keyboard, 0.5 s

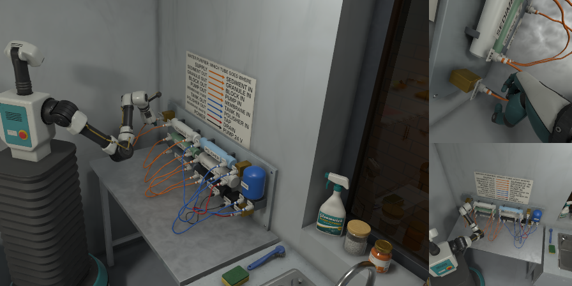R -330 872 2099, -13 44 89, 45 83 -34, 17, tips 17 24 106, 17 70 108, 6 44 74, -10 40 66, -22 39 60. Base. Camera 1970, 2 44 90, 100 -5 0

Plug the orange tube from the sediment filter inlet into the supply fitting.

> a13 r38 s66 k12 q27 l16
